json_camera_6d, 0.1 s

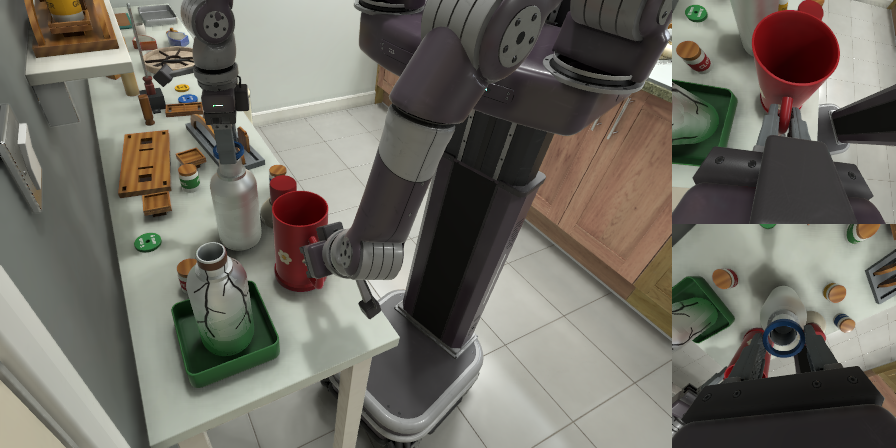R -198 -140 780, -3 74 67, -15 -67 73, 55. L -32 52 732, -34 7 94, 90 -26 35, 18. Base. Camera 1454, 4 -74 -67
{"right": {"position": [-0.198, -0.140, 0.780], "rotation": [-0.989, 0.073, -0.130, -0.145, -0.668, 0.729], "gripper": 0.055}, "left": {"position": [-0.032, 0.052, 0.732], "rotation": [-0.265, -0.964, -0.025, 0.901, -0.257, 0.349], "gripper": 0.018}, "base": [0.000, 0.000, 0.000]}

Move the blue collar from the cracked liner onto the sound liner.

{"right": {"position": [-0.198, -0.136, 0.782], "rotation": [-0.989, 0.071, -0.131, -0.145, -0.668, 0.730], "gripper": 0.049}, "left": {"position": [-0.032, 0.052, 0.732], "rotation": [-0.265, -0.964, -0.024, 0.901, -0.257, 0.349], "gripper": 0.000}, "base": [0.000, 0.000, 0.000]}
